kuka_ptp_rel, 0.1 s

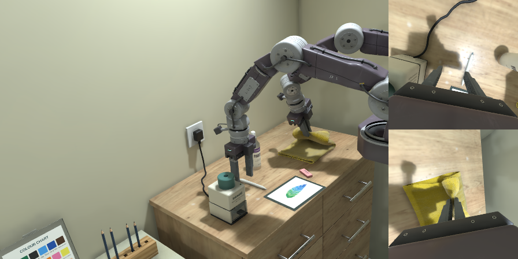R joints -25 67 70 -29 58 42, 494 -101 80, 2 -45 -89, 4 -89 45, 9. L joints 14 62 79 0 39 -12, 499 298 61, 0 0 -100, 4 -100 0, 64. Torso joints 767. Camera -308 1177 762, 70 -60 -39, -68 -72 -12

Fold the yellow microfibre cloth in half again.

R: PTP_REL {A1 -1.82, A2 3.03, A3 -5.01, A4 0.09, A5 3.30, A6 0.65}
R: GRIP(6.5)
